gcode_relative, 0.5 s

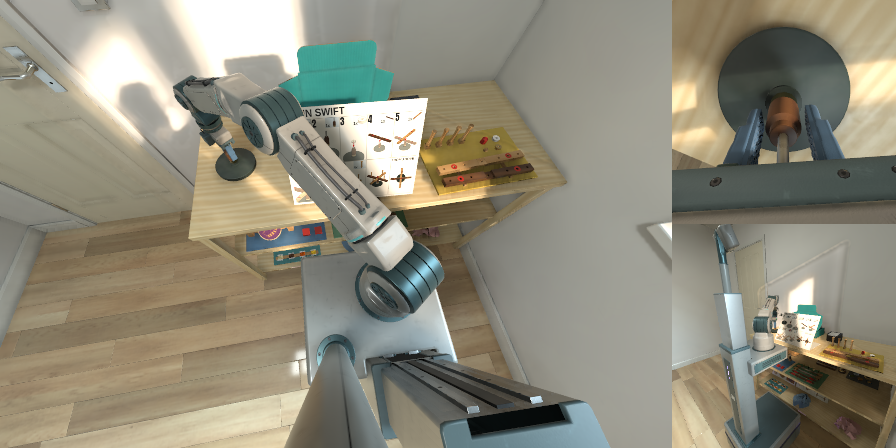R 589 451 65, 1 0 -100, -78 -62 -1, 38. Base. Head -7 65. Camera -17 143 686, 41 -5 -91, -12 -99 0

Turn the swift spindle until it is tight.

G91 G1 X0.4 Y0.7 Z-0.3 A-0.2 B0.5 C64.2 S37.7
